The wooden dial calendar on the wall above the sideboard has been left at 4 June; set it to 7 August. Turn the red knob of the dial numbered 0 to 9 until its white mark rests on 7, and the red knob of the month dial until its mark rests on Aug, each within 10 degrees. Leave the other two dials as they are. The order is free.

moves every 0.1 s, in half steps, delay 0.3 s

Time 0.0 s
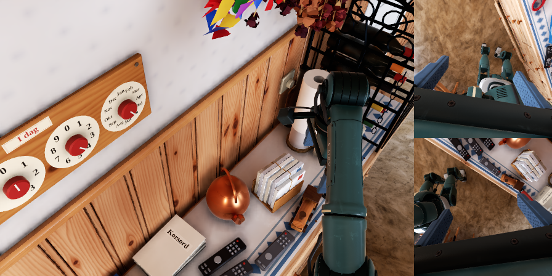C551 R553658357500600500493500600110e549640291 L503659176500600500494500600110e566640160

hold
R481504506504500504500
R454510515511498512500
R427512523517498519500
R406512530523498525500e481510482
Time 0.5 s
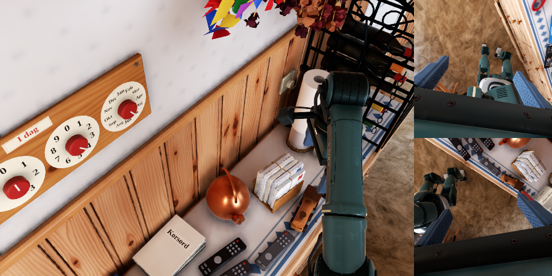C551 R553658357500600501493499600110e549640291 L503659176500600500494500600110e566640160

R398510533524496530500e484510479
R398504530524496530500e483512481
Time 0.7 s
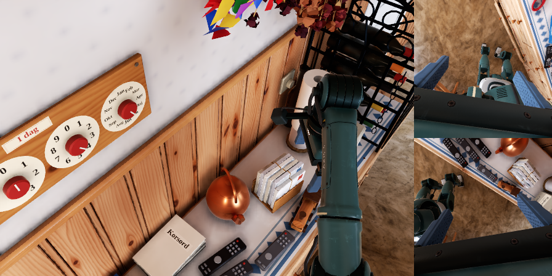C551 R547660359494600506492494599110e547641291 L503659176500600500494500600110e566640160

R399498529525496528500e481512479
R401494527527496530500e481512479
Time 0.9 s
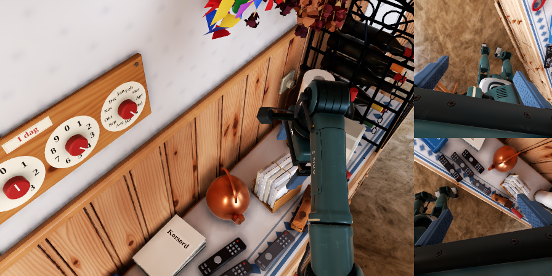C551 R536661363484598514492484598110e545642289 L503659176500600500494500600110e566640160

R401490524525496531500e483514481
R405486523525496531500e484514482
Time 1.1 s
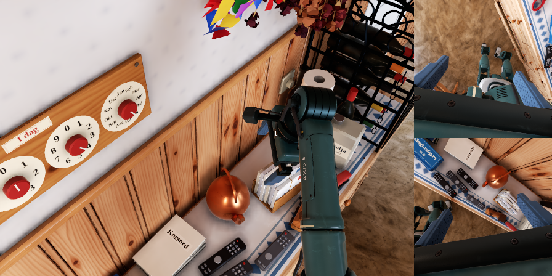C551 R525661366474594522493475597110e543643287 L503659176500600500494500600110e566640160

R408480521527496530500e484512482
R413474519527498530500e485512481
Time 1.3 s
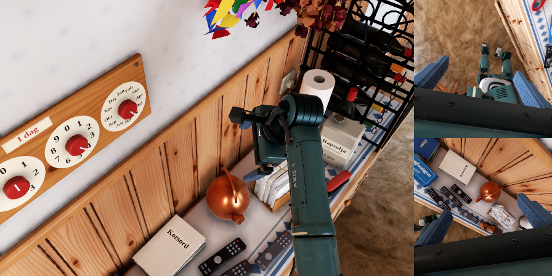C551 R515660369464588531495465594110e541644285 L503659176500600500494500600110e566640160

R416472517525498528500
R420468513525496528500
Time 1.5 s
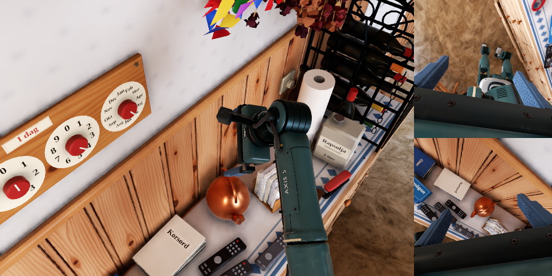C551 R505659371454580538498456590110e539646283 L503659176500600500494500600110e566640160

R422464509527496530500
R426462505525496531500
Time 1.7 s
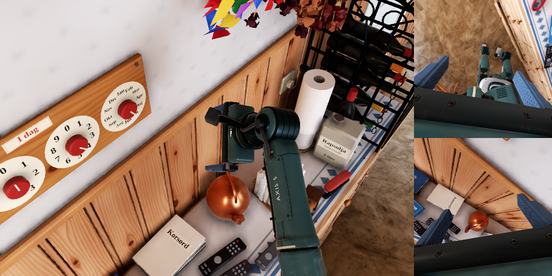C551 R495656373445571545502448585110e537647281 L503659176500600500494500600110e566640160

R431460501524496530500
R436456498525496528500
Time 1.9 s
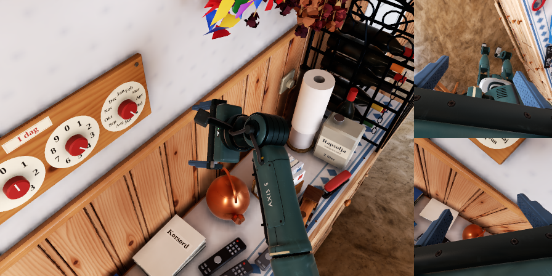C551 R487652375438561550506441580110e535649280 L503659176500600500494500600110e566640160

R446460497523498525500
R461468495519498521500e501504489
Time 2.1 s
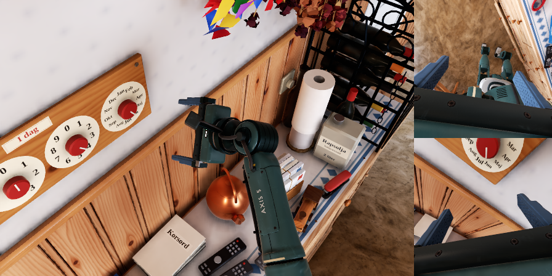C551 R479648375431548554512435575110e534650278 L503659176500600500494500600110e566640160

R478478496512498513500
hold
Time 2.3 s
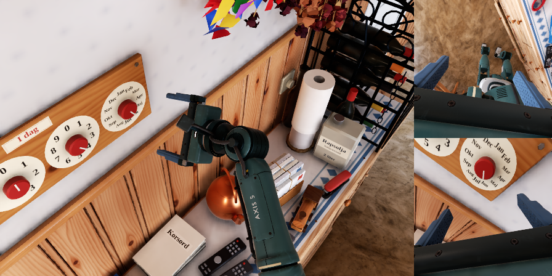C551 R472644375426536557518429568110e533652277 L503659176500600500494500600110e566640160

R497498500
hold
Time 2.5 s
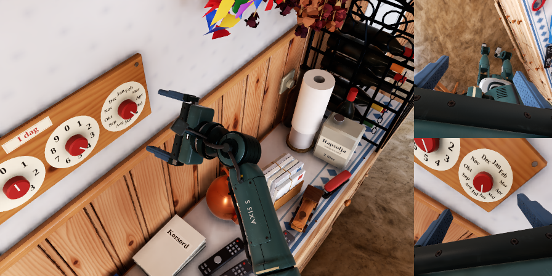C551 R468641374423527558523427564110e532652276 L502659176500600500494500600110e566640160

hold
hold
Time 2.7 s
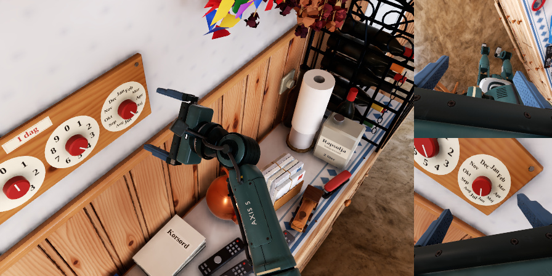C551 R468640374423526558524426563110e533652275 L503659176500600500494500600110e566640160

R488502508514500501460
R474506516527502500460
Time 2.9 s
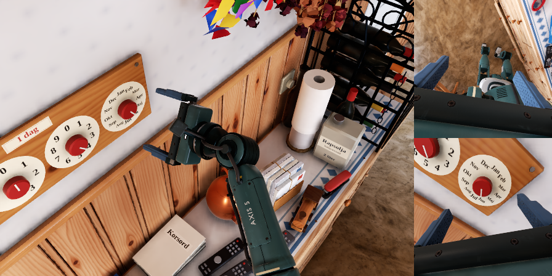C551 R467640374423526558523426564110e533652275 L503659176500600500494500600110e566640160

R465508518536502498460
R462508521538502498467
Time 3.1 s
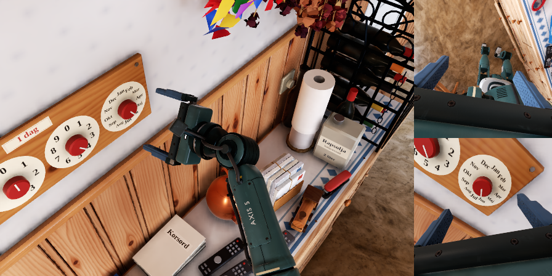C551 R467640374423525559524426563110e533652275 L503659176500600500494500600110e566640160

R462508523540502499500
R460506525535502500477
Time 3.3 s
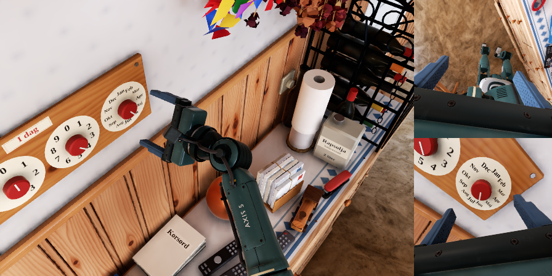C551 R464641376423518562524419553094e531654275 L503659176500600500494500600110e566640160

R462504526524502500500
R469502525
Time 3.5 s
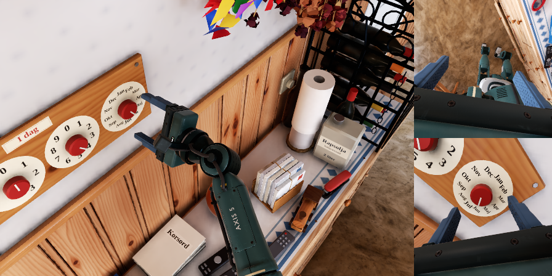C551 R460641378424509564523412541076e528656275 L503659176500600500494500600110e566640160

R484500515503500500500
hold
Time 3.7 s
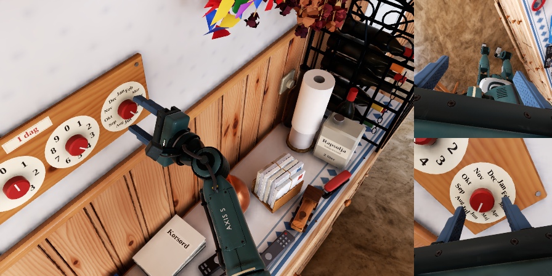C551 R455642381424502565524407530058e524660277 L503659176500600500494500600110e566640160

hold
R499500499500500500476
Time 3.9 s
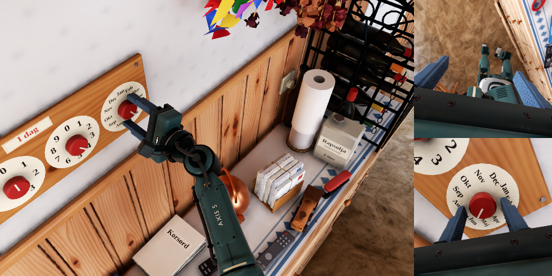C551 R452642384424500566524407527058e521661280 L502659176500600500494500600110e566640160

hold
R500500500
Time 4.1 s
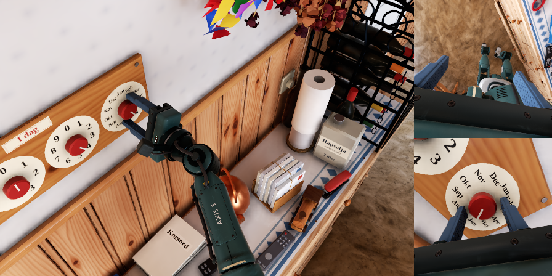C551 R452642384424500565523407527058e521662280 L503659176500600500494500600110e566640160

hold
hold
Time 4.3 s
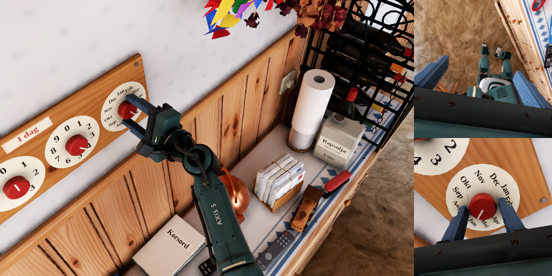C551 R452642384424500565523407527047e521662280 L503659176500600500494500600110e566640160

hold
R500500500481500517500
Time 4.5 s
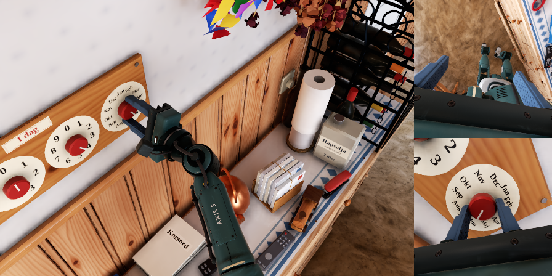C551 R452642384424500565524407527043e521662280 L503659176500600500494500600110e566640160

R500500500461500535500e521476503
R500500500446500548500
R500500500438500553500
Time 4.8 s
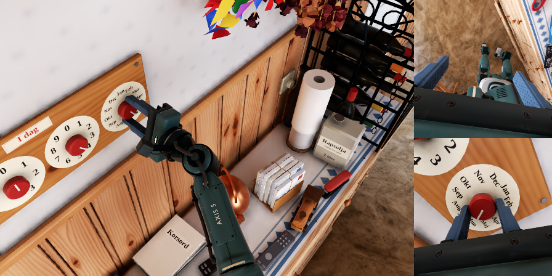C551 R452642384424500565525407528043e521662280 L503659176500600500494500600110e566640160

R500500500433500557500
R500500500436500555500
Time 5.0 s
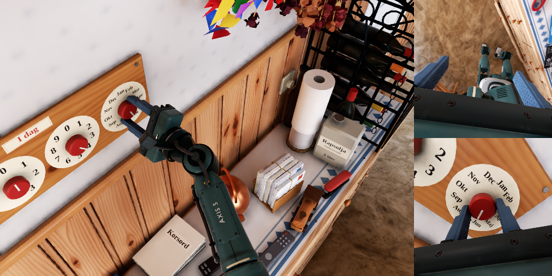C551 R452642384424500566538419544043e523659281 L503659176500600500494500600110e566640160

R500500500448500547500
R501498501463500533500
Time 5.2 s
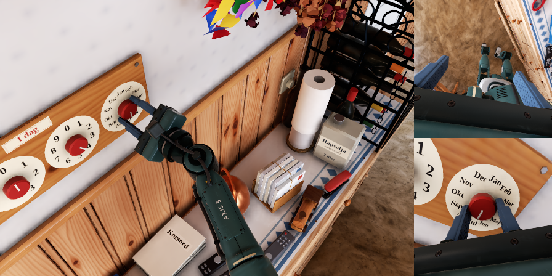C551 R452642384425500566553441561043e526656281 L503659176500600500494500600110e566640160

R501498501481500517500
hold
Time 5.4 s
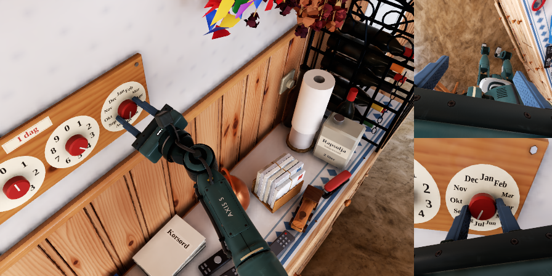C551 R452642383425500566562468572043e530653283 L503659176500600500494500600110e566640160

hold
R501498501500500500515
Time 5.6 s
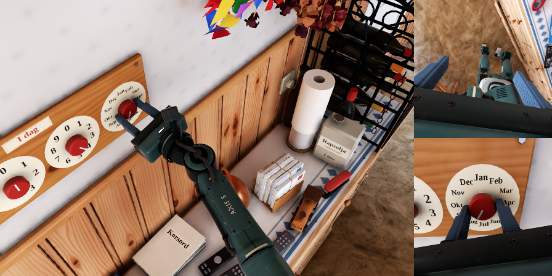C551 R452642383424500566565483574043e532651284 L503659176500600500494500600110e566640160

hold
hold
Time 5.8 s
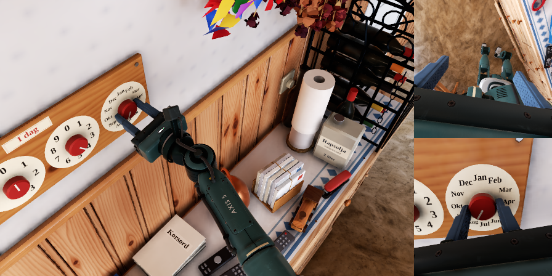C551 R452642383424500566565485575043e532650284 L502659176500600500494500600110e566640160

hold
R502502496500500500508
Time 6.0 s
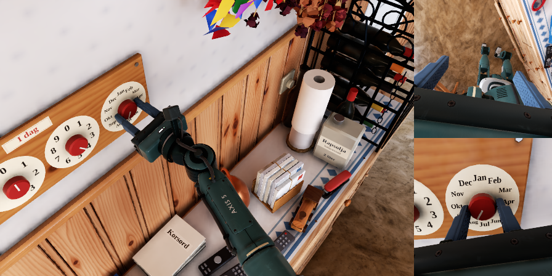C551 R452642384425500566565485575049e532650284 L503659176500600500494500600110e566640160

R513502488499500501500
R524500476496500504500
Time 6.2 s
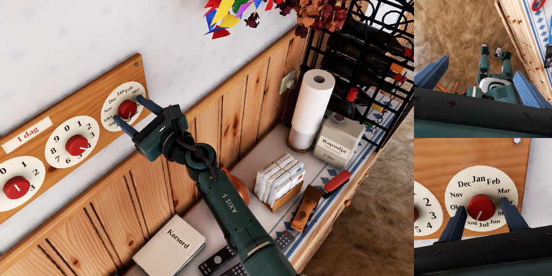C551 R452642384425500566565485575058e532650284 L503659176500600500494500600110e566640160

R516498458494500505500e525492464
R500500446494500505500
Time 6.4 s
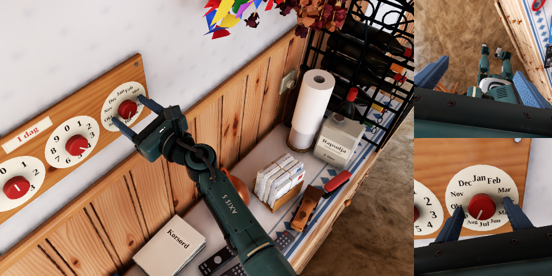C551 R452642383425500566565485575066e533650284 L503659176500600500494500600110e566640160

R475502434494500505500
R454502425493500504500
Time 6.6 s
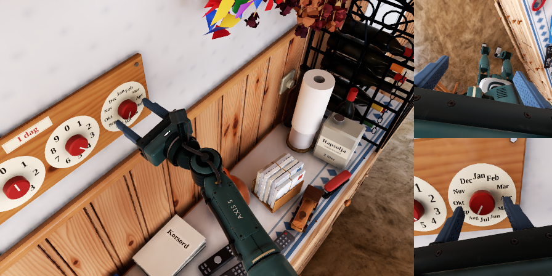C551 R455642380425500566565488575066e534650280 L503659176500600500494500600110e566640160

R442500426493500504500
R439500432494500505500
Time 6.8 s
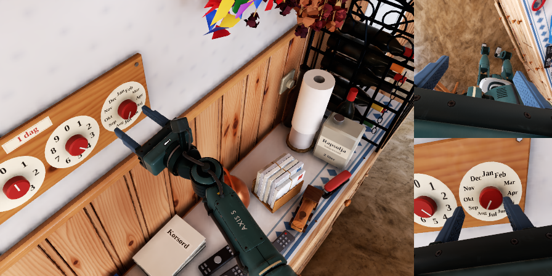C551 R454642374425499566565491575066e536649276 L503659176500600500494500600110e566640160

R442500444494500505500
R448500460494500505500
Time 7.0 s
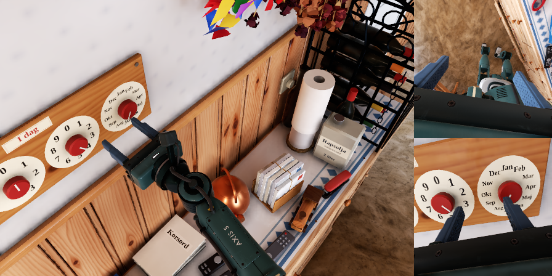C551 R449642365425500566565494575066e538649273 L502659176500600500494500600110e566640160

R458498486494498505500
R461502505494498505492
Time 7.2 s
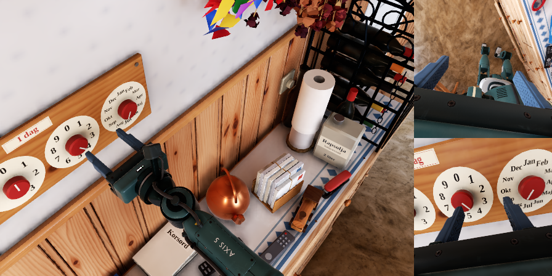C551 R442642358425500566566497575066e540648274 L503659176500600500494500600110e566640160

R467502517494500505500
R473502521494500505500
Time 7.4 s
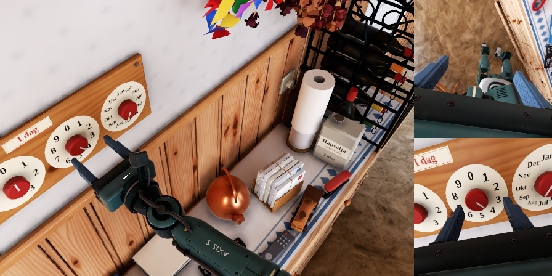C551 R437642355425500566566500575066e542645278 L503659176500600500494500600110e566640160

R485500513
hold
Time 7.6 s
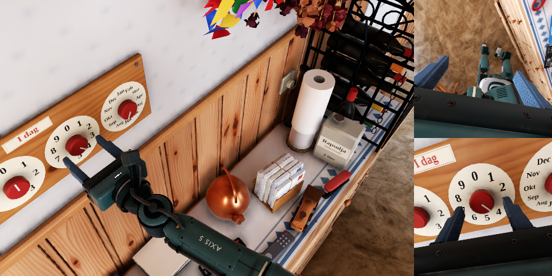C551 R433642356425500566566503575061e540646282 L503659176500600500494500600110e566640160

R500498500
R500498500500500500476
